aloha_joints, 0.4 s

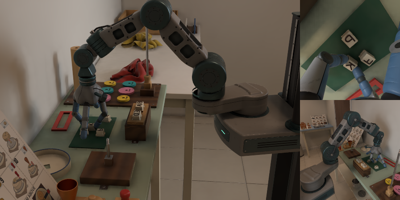R joints -14 29 34 95 -1 51 -4, 629 -71 880, 0 1 -100, 98 -20 0, 22, tips 0 -19 158, 124 0 139, 0 22 158, -124 0 138. Torso joints 586. Camera 588 1283 1577, -12 -90 -41, -99 14 -1
[-0.240, 0.511, 0.599, 1.650, -0.009, 0.894, -0.065, 0.14, 0.000, -0.019, 0.158, 0.124, 0.000, 0.139, 0.000, 0.022, 0.158, -0.124, 0.000, 0.138, 0.586]

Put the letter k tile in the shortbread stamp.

[-0.239, 0.510, 0.586, 1.647, -0.010, 0.910, -0.064, 0.03, 0.000, -0.007, 0.152, 0.115, 0.000, 0.145, 0.000, 0.004, 0.148, -0.116, 0.000, 0.145, 0.586]
